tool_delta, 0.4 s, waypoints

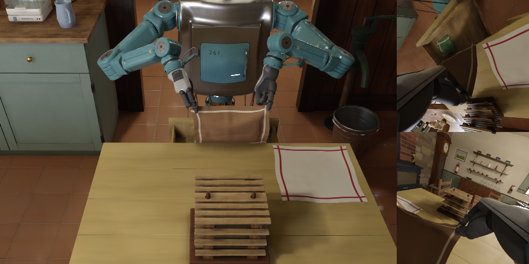R -8 769 1087, 40 89 -22, 0 -24 -97, 0, tips 15 40 125, 16 53 126, 7 45 63. L 230 772 1095, -1 38 -92, 53 -78 -33, 0, tips 13 -40 125, 17 -51 126, 7 -45 63. Base. Camera 1779, 0 62 78, 100 0 0

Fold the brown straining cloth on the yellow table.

R492528517494497497500t502522491i504479491m500500500 L498503533503501500500t504478492i503520492m500500500
